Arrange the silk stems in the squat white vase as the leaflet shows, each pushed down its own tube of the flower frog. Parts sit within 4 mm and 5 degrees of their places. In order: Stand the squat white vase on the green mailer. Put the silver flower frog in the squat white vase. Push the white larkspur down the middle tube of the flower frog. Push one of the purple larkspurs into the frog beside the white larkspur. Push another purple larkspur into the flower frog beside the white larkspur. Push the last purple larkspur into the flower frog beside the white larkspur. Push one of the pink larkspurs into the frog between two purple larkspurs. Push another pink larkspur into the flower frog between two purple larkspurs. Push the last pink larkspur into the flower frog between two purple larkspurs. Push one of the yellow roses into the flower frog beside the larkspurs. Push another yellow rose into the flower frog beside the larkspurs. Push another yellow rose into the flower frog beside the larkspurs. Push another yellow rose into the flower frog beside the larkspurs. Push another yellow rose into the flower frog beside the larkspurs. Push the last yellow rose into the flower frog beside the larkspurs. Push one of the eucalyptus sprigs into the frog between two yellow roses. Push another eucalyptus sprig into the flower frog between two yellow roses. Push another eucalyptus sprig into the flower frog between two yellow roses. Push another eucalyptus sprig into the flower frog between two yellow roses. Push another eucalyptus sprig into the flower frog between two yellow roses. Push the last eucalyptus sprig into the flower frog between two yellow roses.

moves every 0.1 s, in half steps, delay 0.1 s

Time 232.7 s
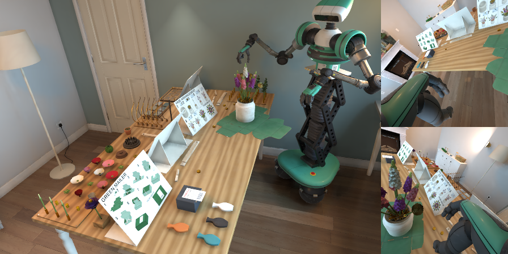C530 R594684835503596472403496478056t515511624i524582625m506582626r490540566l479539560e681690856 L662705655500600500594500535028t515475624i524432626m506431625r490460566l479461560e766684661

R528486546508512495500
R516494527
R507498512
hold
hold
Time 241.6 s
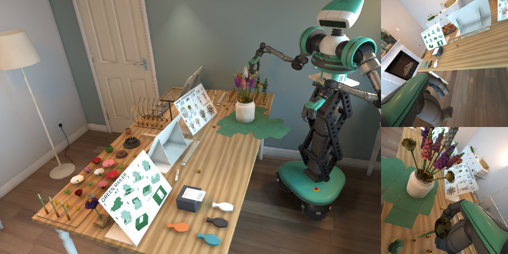C530 R618710837504600506417507445039t515519624i524573625m506574625r490542556l478542551e703692817 L649705610500600500595500532028t515475624i524432626m506431625r490460566l479461560e753684613

R528480398498482494500e534496501
R528482398497482492500e528494504
R526484396497484492500e525486512
R522486396496484494500e517488511
R520488394496482494500
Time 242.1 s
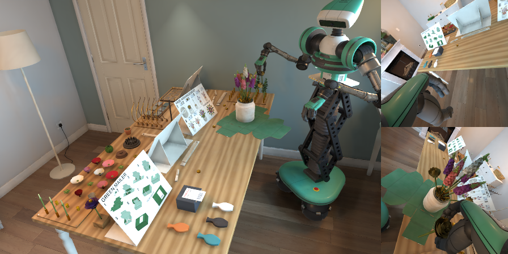C530 R627705809509599507427511432039t515519624i524573625m506574625r490542556l478542551e712692817 L649705610500600500595500532028t515475624i524432626m506431625r490460566l479461560e753684613

R516488393496482494500
R510488391498484496500
R504488391498486496500
R496488390500486498500
R486488391502488500500
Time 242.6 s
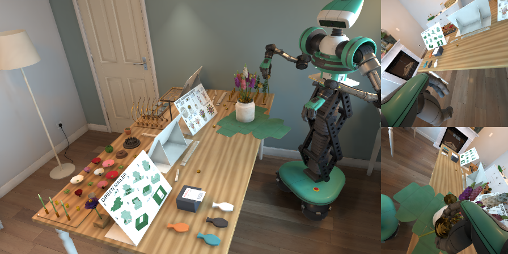C530 R632702780512599507439513422039t515519624i524573625m506574625r490542556l478542551e708691818 L649705610500600500595500532028t515475624i524432626m506431625r490460566l479461560e753684613

R472486394504490502500
R458484397508494503500
R441482406515498507500e375480485
R428480417517502513500e373480461
R417478430521506516500e384482445
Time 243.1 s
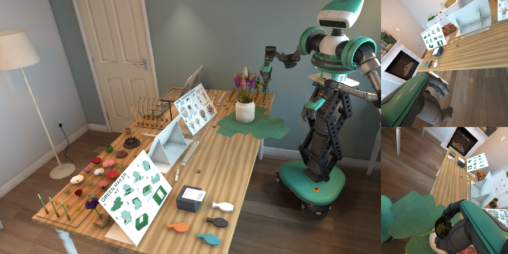C530 R624699753510598516445519419039t515519624i524573625m506574625r490542556l478542551e681687818 L649705610500600500595500532028t515475624i524432626m506431625r490460566l479461560e753684613

R411480440523508518500
R410484453523508518500
R413490464523508518500
R426498479521506516500
R441508490517502513500
